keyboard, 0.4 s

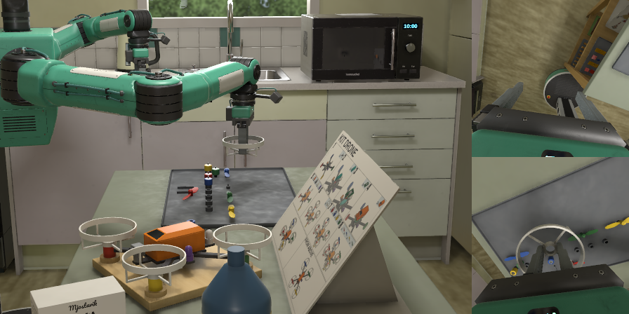R 17 428 1815, 0 100 0, -13 0 -99, 28. L -318 318 2283, 0 100 0, 25 0 -97, 110. Base. Camera 1341, 0 24 97, 100 1 0

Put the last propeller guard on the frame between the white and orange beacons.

R> a24 r7 s88 e1 x10
